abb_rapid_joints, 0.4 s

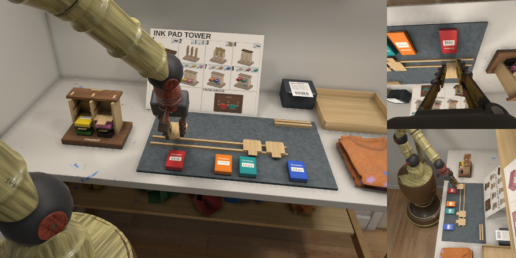R joints 15 -21 36 120 34 26 -62, 477 -45 104, 42 14 -90, -34 94 -1, 27. Torso joints 70. Base. Camera -203 -417 662, 74 34 -58, 43 -90 3
MoveAbsJ [14.6,-21.2,36.0,120.1,33.5,26.4,-62.2], vmax, fine, tool0;
g_MoveTo 26.6;
Set_torso [70.2];
Set_base [0.0,0.0,0.0];

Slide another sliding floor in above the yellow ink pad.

MoveAbsJ [-1.0,-26.5,29.5,131.1,22.4,22.3,-37.6], vmax, fine, tool0;
g_MoveTo 16.8;
